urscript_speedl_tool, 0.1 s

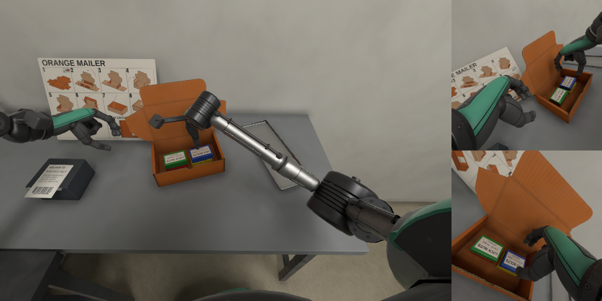R -96 435 458, -3 100 8, -29 -9 95, 56, tips 15 11 125, 24 82 125, 6 82 125, -10 41 63, -22 39 57. L -309 375 384, 37 92 13, -20 21 -96, 32, tips 15 -23 125, 24 -70 125, 6 -71 125, -10 -40 66, -22 -39 59. Base. Head -16 46. Camera 1415, 1 74 68, 100 -1 0

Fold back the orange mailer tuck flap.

speedl(in_tool([0.072, -0.022, -0.208, -0.70, -0.01, -0.01]), a=5) # right
rq_move(106) # right
set_thumb([0.000, 0.000, 0.000]) # right
set_index([0.000, 0.000, 0.000]) # right
set_middle([0.000, 0.000, 0.000]) # right
set_ring([0.000, 0.001, 0.013]) # right
set_little([0.000, 0.000, 0.000]) # right
speedl(in_tool([0.000, 0.000, 0.000, 0.00, 0.00, 0.00]), a=5) # left
rq_move(171) # left
set_thumb([0.000, 0.000, 0.000]) # left
set_index([0.000, 0.000, 0.000]) # left
set_middle([0.000, 0.000, 0.000]) # left
set_ring([0.000, 0.000, 0.000]) # left
set_little([0.000, 0.000, 0.000]) # left
set_base([0.000, 0.000, 0.00])
set_head([0.00, 0.00])
